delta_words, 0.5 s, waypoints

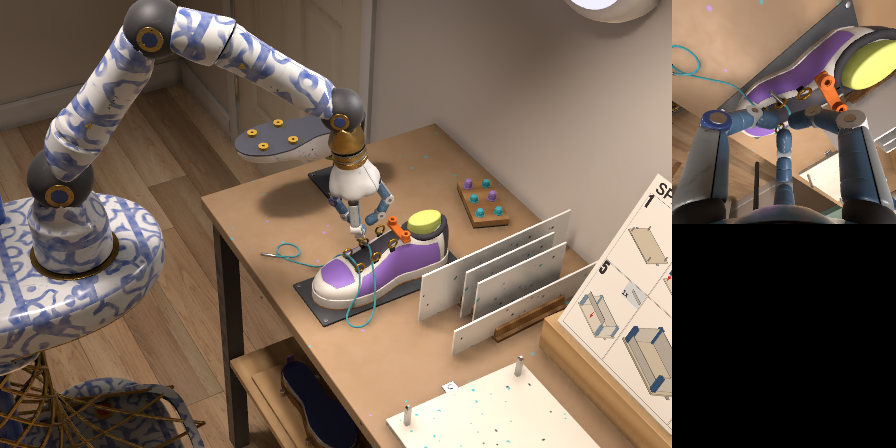R 70 1187 1398, 17 98 -1, 78 -15 -60, 12, tips 0 -14 133, 13 7 132, -12 7 133. Base. Camera 1313, 1 65 76, 100 -2 0

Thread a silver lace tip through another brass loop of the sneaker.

R left 4 down 11 away 12 tipnear 5 cw 24 tipright 21 open 1t500500500i500500500m500499500 B500500500
